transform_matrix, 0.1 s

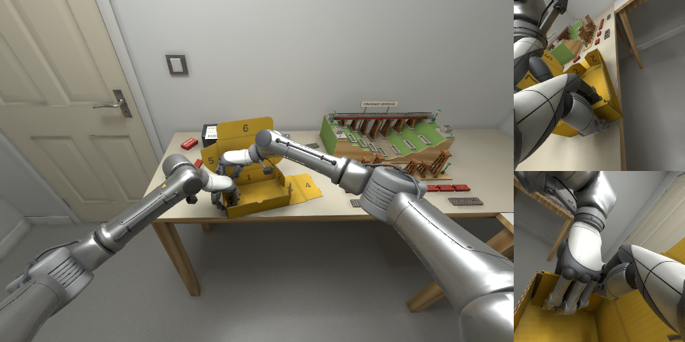R 701 102 940, 0 37 -93, 10 92 37, 0, tips 17 44 135, 24 51 135, 6 51 135, -11 51 131. L 634 91 883, 2 -5 -100, -41 91 -5, 20, tips 15 -32 134, 25 -68 135, 7 -69 136, -12 -71 132. Base. Camera 141 -1 1479, 75 -2 -66, -2 -100 0
right matrix: -0.995 0.102 -0.004 0.701 0.093 0.924 0.371 0.102 0.041 0.369 -0.928 0.940; gripper: 0.000; thumb: 0.017 0.044 0.135; index: 0.024 0.051 0.135; middle: 0.006 0.051 0.135; ring: -0.011 0.051 0.131
left matrix: -0.913 -0.409 0.018 0.634 -0.409 0.911 -0.048 0.091 0.003 -0.052 -0.999 0.883; gripper: 0.020; thumb: 0.015 -0.032 0.134; index: 0.025 -0.068 0.135; middle: 0.007 -0.069 0.136; ring: -0.012 -0.071 0.132
base: 0.000 0.000 0.000

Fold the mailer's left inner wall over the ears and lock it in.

right matrix: -0.992 0.128 -0.022 0.702 0.109 0.915 0.388 0.079 0.070 0.382 -0.921 0.961; thumb: 0.017 0.042 0.135; index: 0.025 0.060 0.138; middle: 0.006 0.055 0.135; ring: -0.011 0.056 0.131
left matrix: -0.908 -0.419 0.025 0.634 -0.420 0.906 -0.050 0.091 -0.002 -0.055 -0.998 0.882; index: 0.024 -0.068 0.135; middle: 0.007 -0.069 0.135; ring: -0.012 -0.070 0.131
